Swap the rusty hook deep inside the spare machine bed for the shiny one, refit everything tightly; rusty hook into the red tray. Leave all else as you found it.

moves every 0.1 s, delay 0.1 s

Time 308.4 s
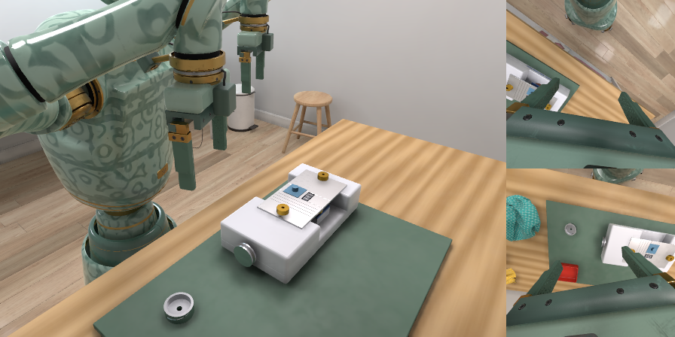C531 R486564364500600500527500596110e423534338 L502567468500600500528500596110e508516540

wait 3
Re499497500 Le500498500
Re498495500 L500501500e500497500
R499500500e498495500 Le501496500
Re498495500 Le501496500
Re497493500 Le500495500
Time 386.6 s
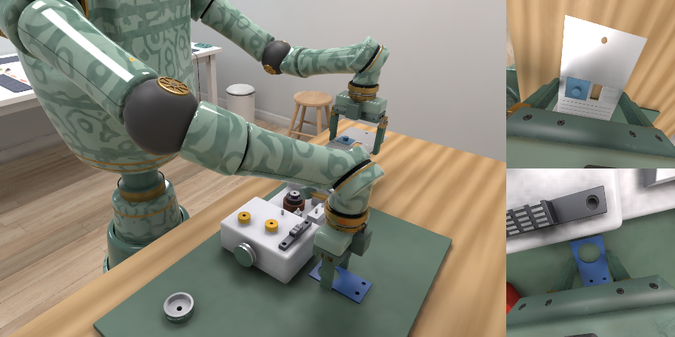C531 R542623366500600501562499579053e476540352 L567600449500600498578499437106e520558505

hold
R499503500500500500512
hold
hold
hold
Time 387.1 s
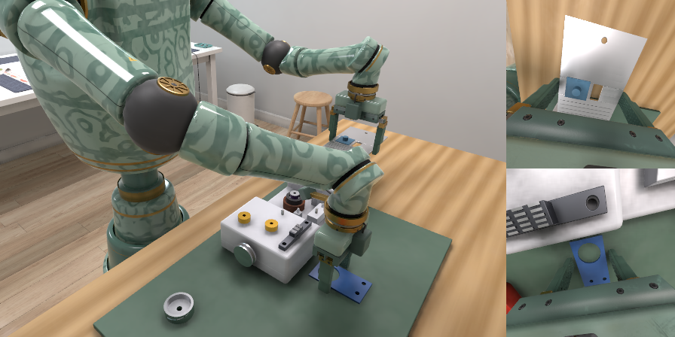C531 R542624366500600501562499579064e476540352 L567600449500600498578499438106e520558505

R499501501
R500492500e501492497
R500480500501500500494
R500465500
R499457501
R498459503
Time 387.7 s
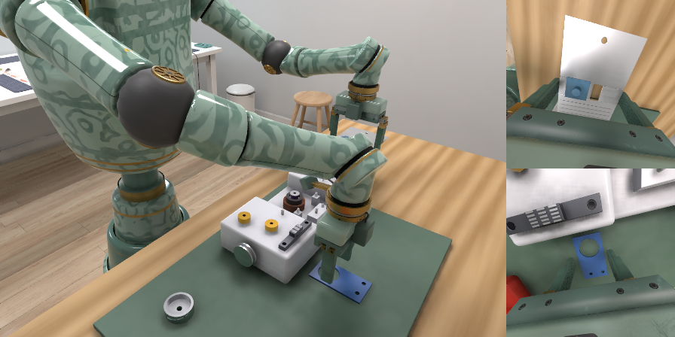C531 R542613366501600501562498579059e475533347 L567600449500600498578499438106e520558505

R497465507
R494477516
R490488526
R487495537
R485498545
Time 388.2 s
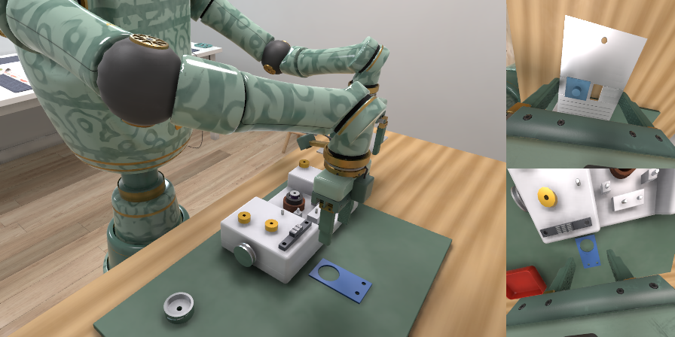C531 R539600374501600501562499579059e475526344 L567600449500600498578499438106e520558505

R484499549
R483498549
R483499547
R485499544e513495516
R487502536
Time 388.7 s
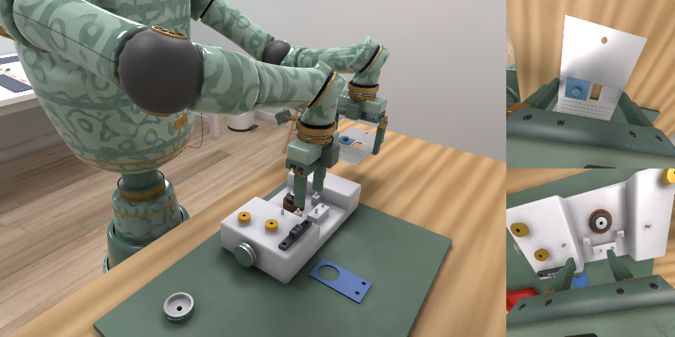C531 R530600400500600501562499579059e481525351 L567600449500600498578499438106e520558505

R491504525
R495510513
R498513505500500500500
R499509501
R499503501
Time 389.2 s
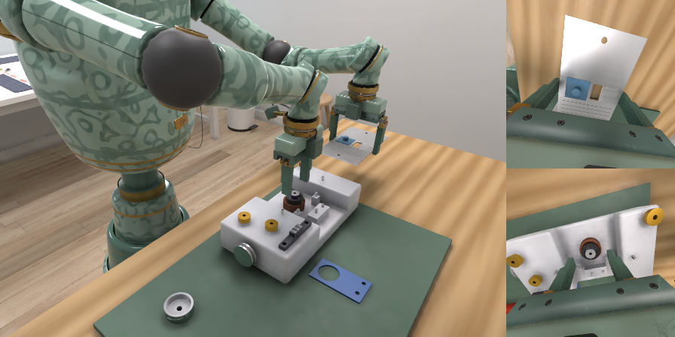C531 R527604409500600501562499579059e483527355 L567600449500600498578499437106e520558505

hold
hold
hold
R500507500
R499515500
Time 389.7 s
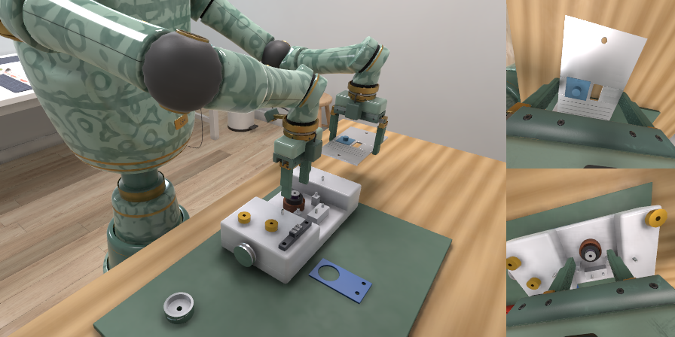C531 R527605409500600501562499579059e483527355 L567600449500600498578499438106e520558505

R499520500
R499519500
R499515500
R499509500
R499504501
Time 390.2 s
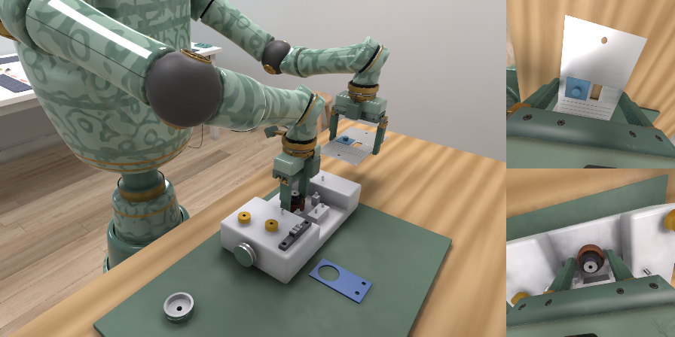C531 R526615409500600501562499578059e482534357 L567600449500600498578499438106e520558505

hold
hold
R500499500500500500477
hold
hold
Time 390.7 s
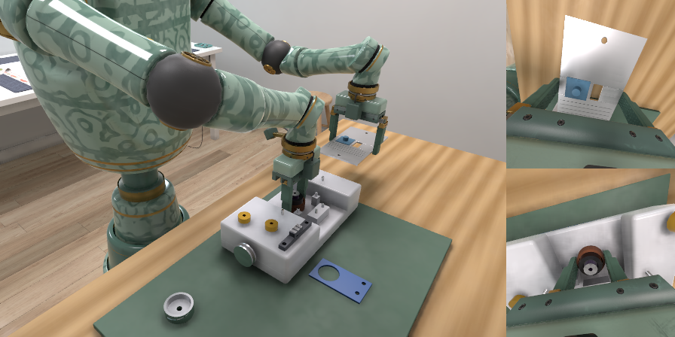C531 R527615410500600501562499578047e482534358 L567600449500600498578499438106e520558505

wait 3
R499487500
R499474499
R499466497
R499466493
R497474481
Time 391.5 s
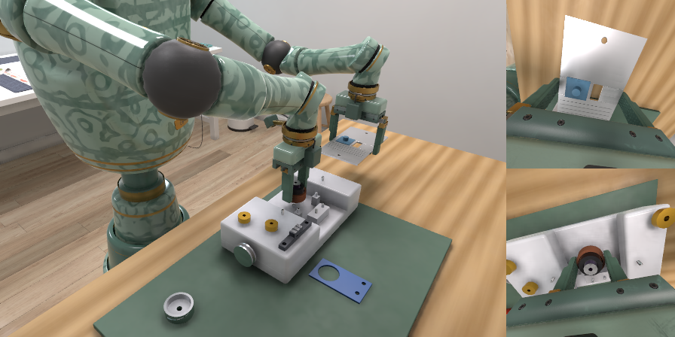C531 R526604409500600501562499579047e482526354 L567600449500600498578499438106e520558505

R496486469
R494495456
R493500448
R492501444
R492501443
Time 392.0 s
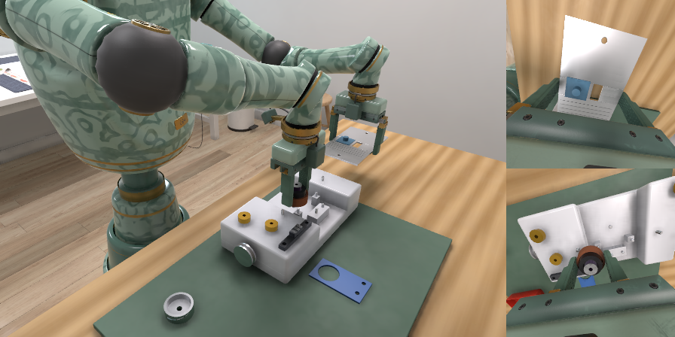C531 R524599390500600502562499579047e473523342 L567600449500600498578499438106e520558505

R493500444
R493500443
R493502443
R493505444
R493508444
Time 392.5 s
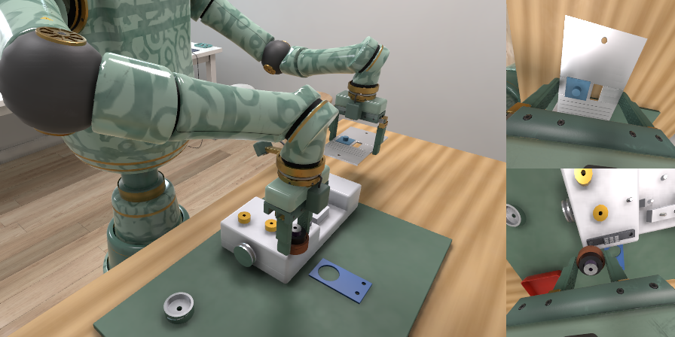C531 R521600359500600502562499579047e458523330 L567600449500600498578499438106e520558505

R494510446
R494513446
R494515447
R494516448
R495515450
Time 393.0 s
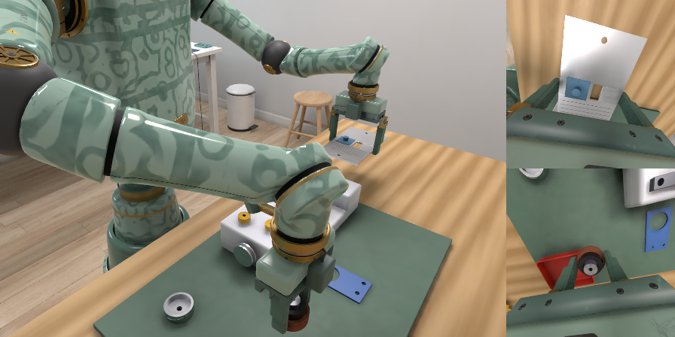C531 R518606329500600502562499579047e449527326 L567600449500600498578499438106e520558505

R496512461
R497509474
R499504488
hold
hold
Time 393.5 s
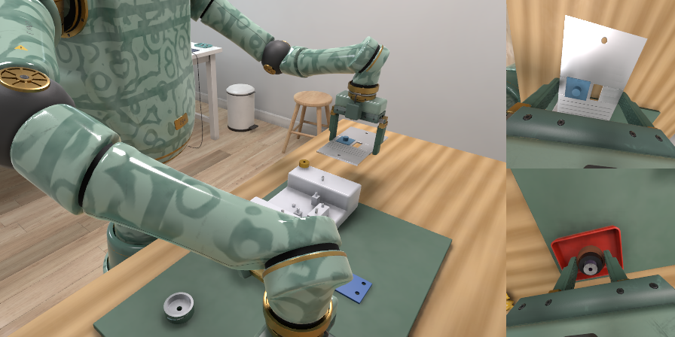C531 R516613311500600501562499578047e450531327 L567600449500600498578499438106e520558505

hold
hold
R502507503
R503514504
R502518503
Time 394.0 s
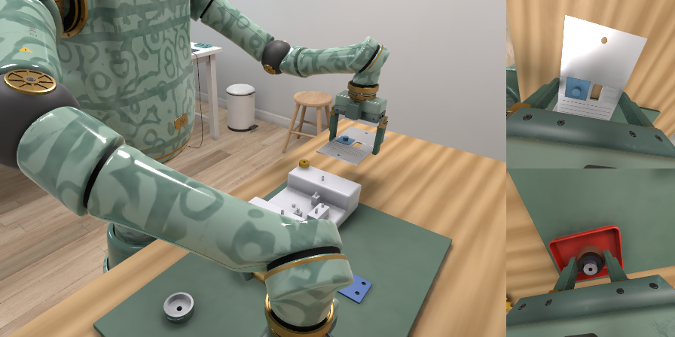C531 R517616312500600501562499578047e452533329 L567600449500600498578499438106e520558505

R500519501
R499515501
R499510500
hold
hold
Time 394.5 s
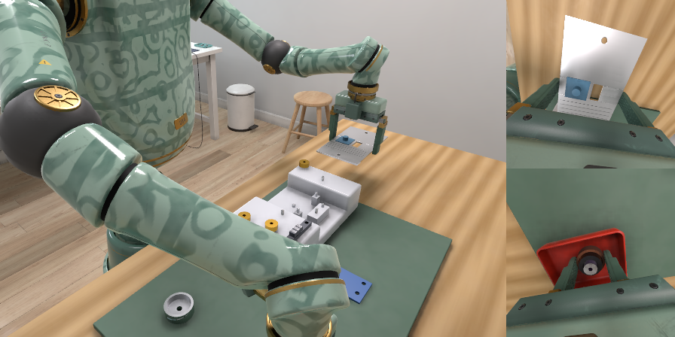C531 R517622312501600501562499578047e454536331 L567599450500600498578499437106e520557505

hold
hold
R499505501500500501510
R499505501500500501509
R500501500
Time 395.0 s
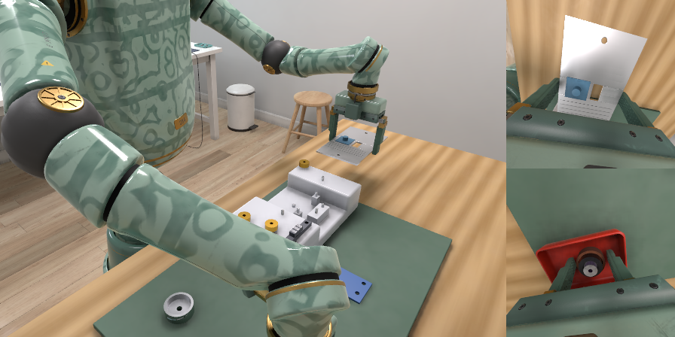C531 R517623312500600501562499578056e454537332 L567600449500600498578499438106e520558505

R500495499
R500490499
R500488500500500499500e496490494
R500488500
R500492500
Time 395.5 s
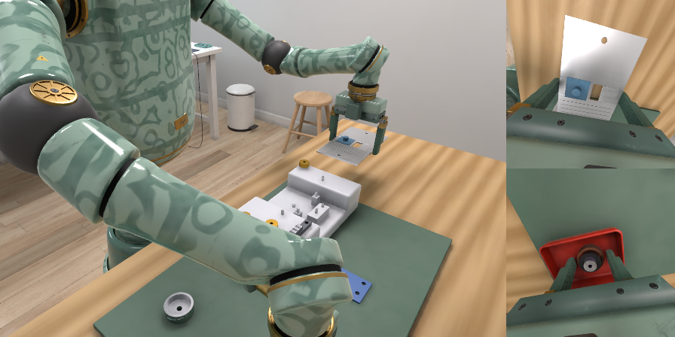C531 R517618312500600501562499578056e453534330 L567600449500600498578499437106e520558505

hold
R499499500
R499499500500500500467
hold
hold
hold
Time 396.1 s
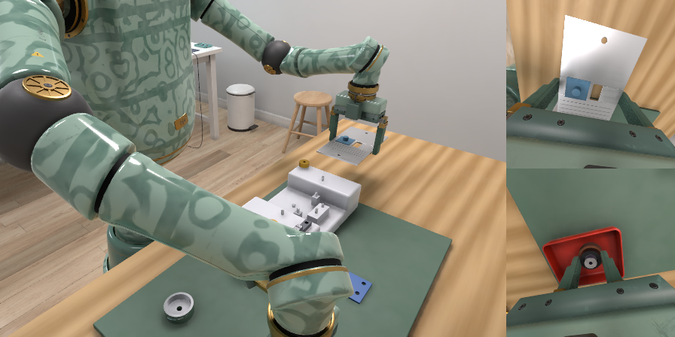C531 R517618312500600501562499578036e453533329 L567600449500600498578499438106e520558505

hold
hold
R500490500
R499481501
R494481504
R488486509
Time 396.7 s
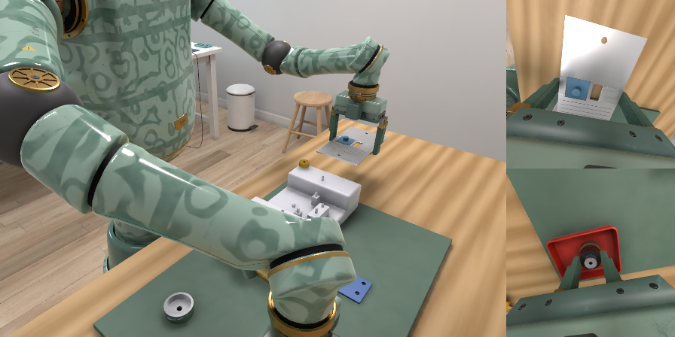C531 R517613312501600501562499578036e452531328 L567600449500600498578499438106e520558505

R479493517
R471497524
R464500529
R461500532
R460501534
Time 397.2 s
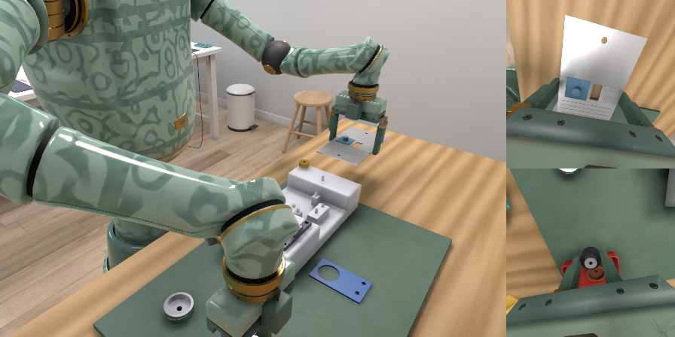C531 R503610323501600500562499578036e438527322 L567600449500600498578499438106e520558505

R460502533
R461504531
R464505529
R473505523
R481504516
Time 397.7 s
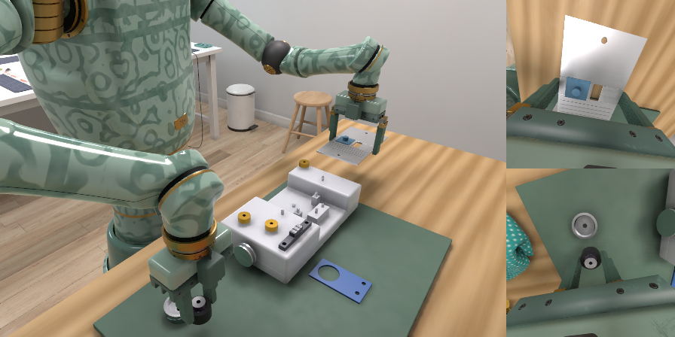C531 R482612341501600501562499578036e420525319 L567600449500600498578499438106e520558505

R490502508e497498500
Re501497500
hold
hold
hold
hold
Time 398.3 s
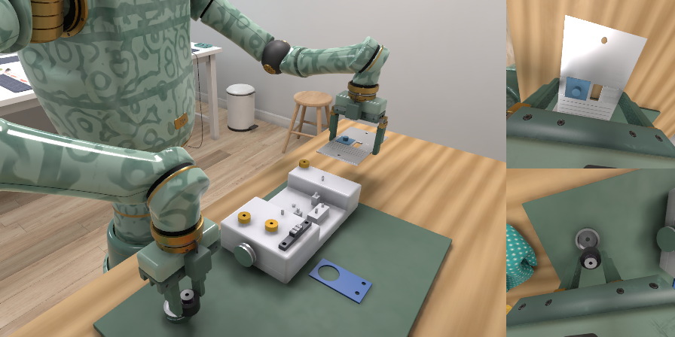C531 R479613343500600501562499578036e420524319 L567600449500600498578499438106e520557505

hold
R492501506
R485503511499500500500
R486504510
R491504506
R496506503
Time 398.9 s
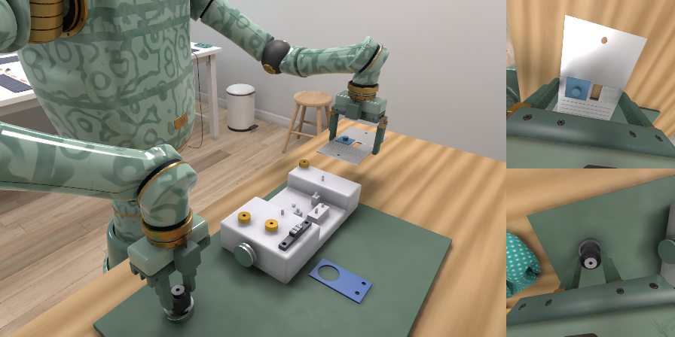C531 R474615346500600500562500578036e417524319 L567600449500600498578499438106e520557505

R499509501
R500510500
R500509500
R500505501
hold
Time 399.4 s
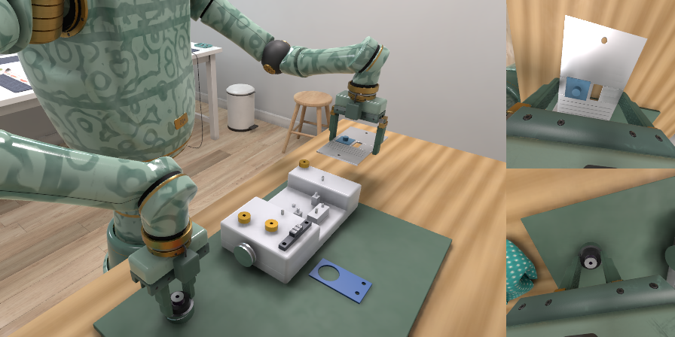C531 R474619347500600500562500578036e419526319 L567600449500600498578499437106e520557505

hold
R499501500500500500523
hold
hold
hold
R500501500
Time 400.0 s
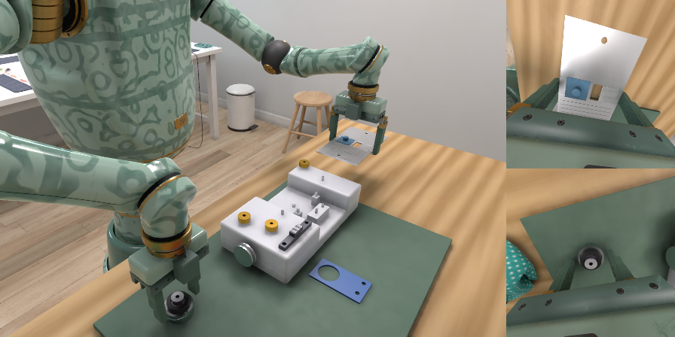C531 R474619347500600500562500578059e419526319 L567600449500600498578499438106e520557505

R500505500
R500508500
R500508500
R500505501
R500502500
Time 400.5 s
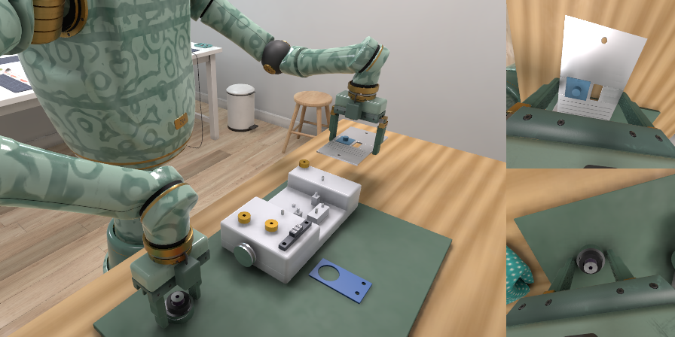C531 R474623347500600500562500578059e420527319 L567600449500600498578499438106e520557505

hold
hold
R499500501500500500476
hold
hold
R500499500
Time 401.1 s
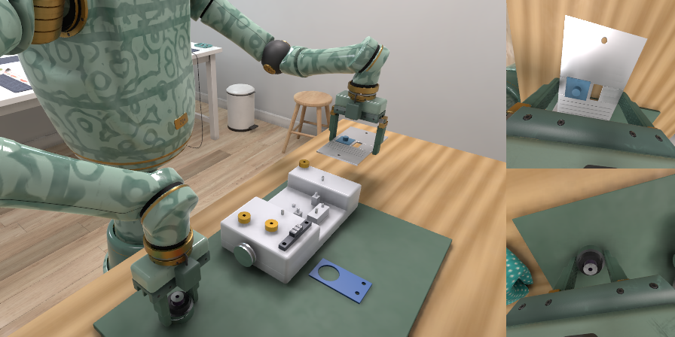C531 R474623347500600500562500578047e420528319 L567600449500600498578499438106e520557505

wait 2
R500489501
R502477503
R507470509
R513469517
R521470526
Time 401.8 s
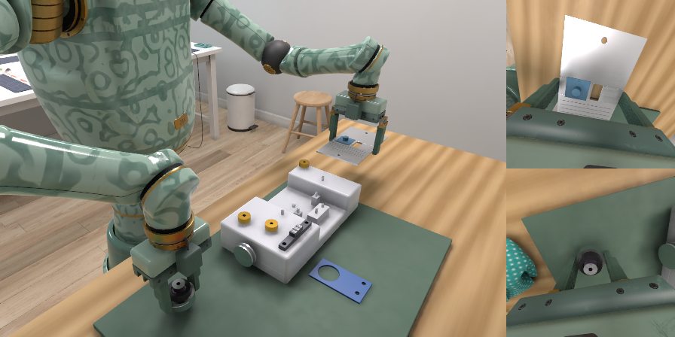C531 R476613349500600500562500578047e420525319 L567600449500600498578499438106e520557505

R526471532
R529475536e541497505
R531480538
R532487539
R534492541
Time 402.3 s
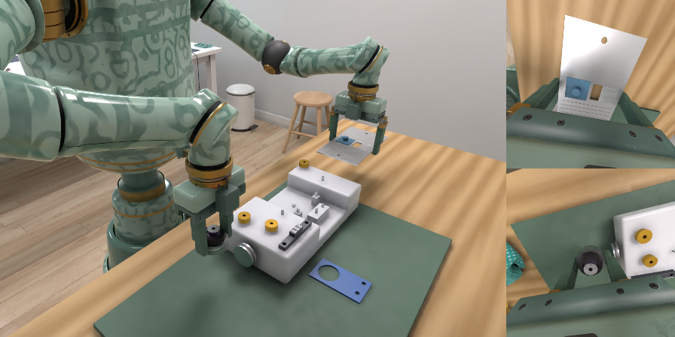C531 R491600368500600500562500578047e442524323 L567600449500600498578499438106e520558505

R534497541
R534499541500500499500
R534499541
R534499540
R533499540
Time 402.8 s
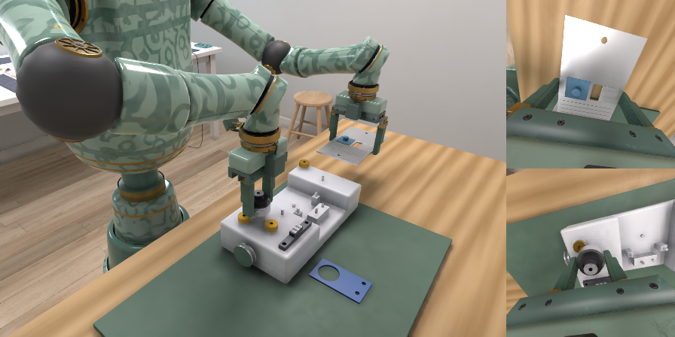C531 R510599390499600500562500578047e468526337 L567600449500600498578499438106e520558505

R533500540
R529502535
R523506527
R514516516
R507525508
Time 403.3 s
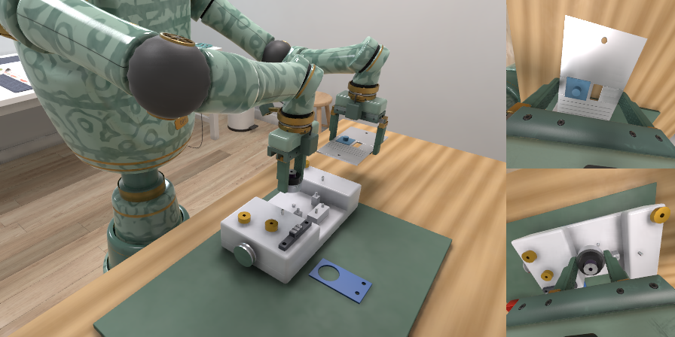C531 R524600407499600500562500578047e480528352 L567600450500600498578499438106e520558505

R503527503
R500523500
R499513499
hold
hold
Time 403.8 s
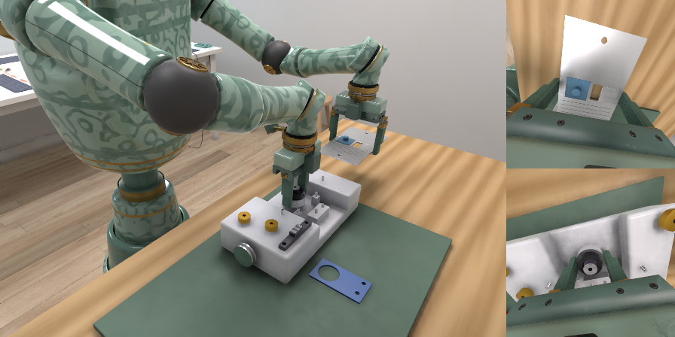C531 R527612409500600500562500578047e481536357 L567600449500600498578499438106e520558505

hold
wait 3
R499502500
R500505500
R500507500
R499507500
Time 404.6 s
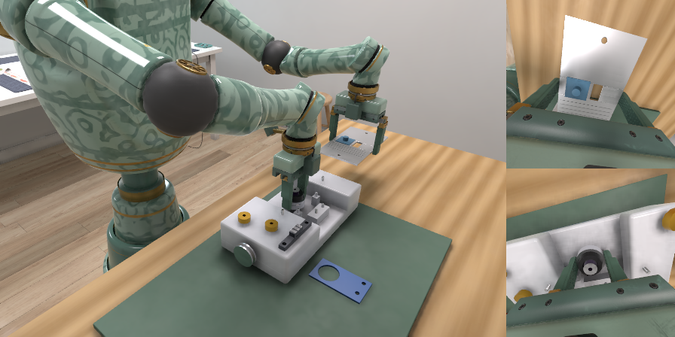C531 R527614409500600500562500578047e481537357 L567600449500600498578499438106e520558505

R499505500
hold
hold
R499500500500500500512
hold
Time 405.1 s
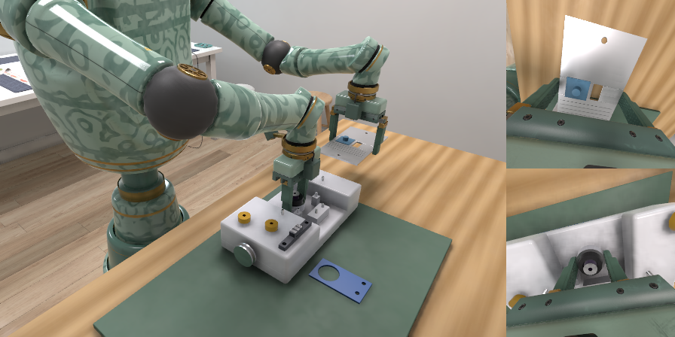C531 R527615409500600500562500578052e481538358 L567600449500600498578499438106e520558505

hold
hold
R500494500
R500483500
R500472500
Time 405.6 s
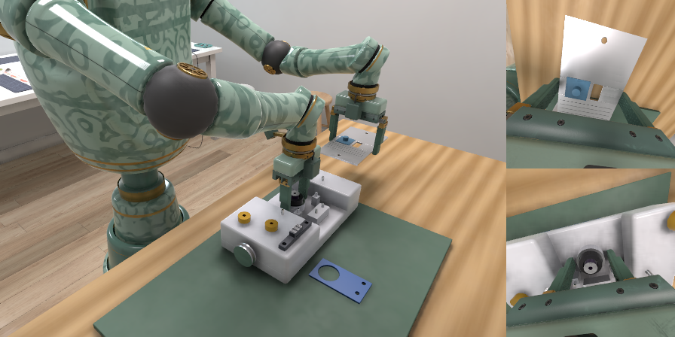C531 R527612409500600500562500578059e481536357 L567600449500600498578499438106e520558505

R500465500
R501468494500500500506
R504480485
R508491474
R513497461
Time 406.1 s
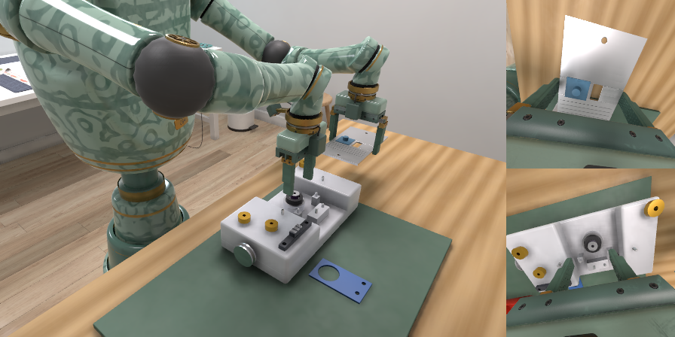C531 R529600403500600500562500578065e480528351 L567600449500600498578499438106e520558505

R516499452
R516500450
R517500449
R516500450
R514502455
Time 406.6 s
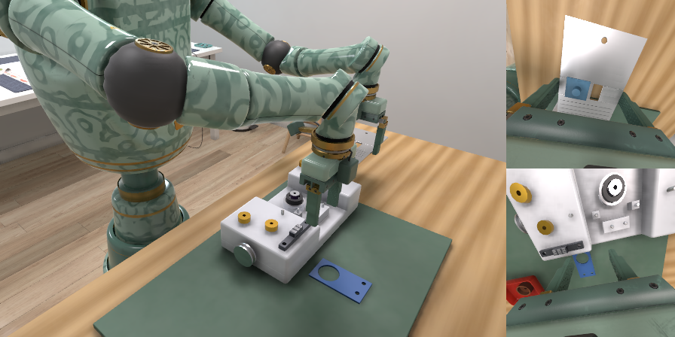C531 R538600376500600501562499578065e474528345 L567600449500600498578499438106e520558505

R511506466
R507516479
R504527490
R501531497
R499527500
